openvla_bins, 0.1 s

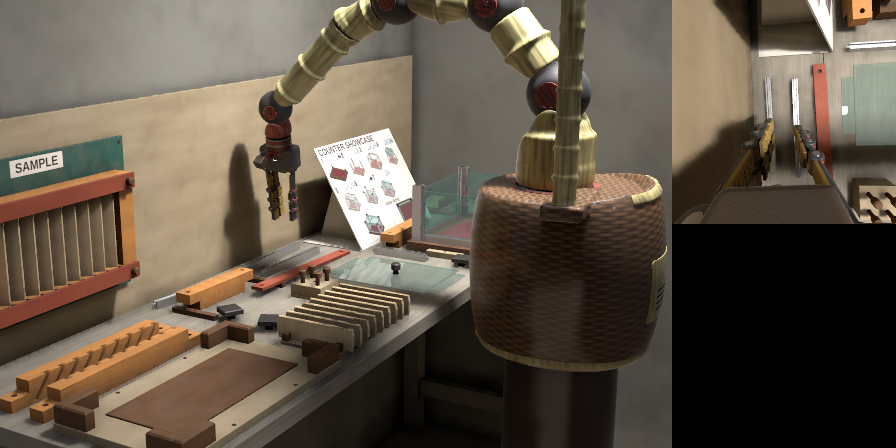R -128 -33 2440, 6 89 45, 86 18 -48, 32. Base. Camera 1556, -1 -97 -25

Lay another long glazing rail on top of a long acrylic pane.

116 140 124 132 127 126 62 128 128 128
